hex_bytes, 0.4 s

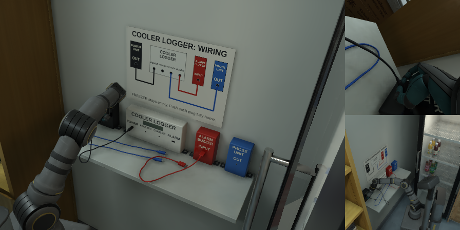R -255 702 1116, 13 94 31, -92 0 38, 2, tips 15 28 91, 16 47 92, 6 38 53. Base. Camera 746, 4 51 86, 100 -7 0

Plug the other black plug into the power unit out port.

7C47F98147D77F6782FFF8008008008067F47F3800800800800800800
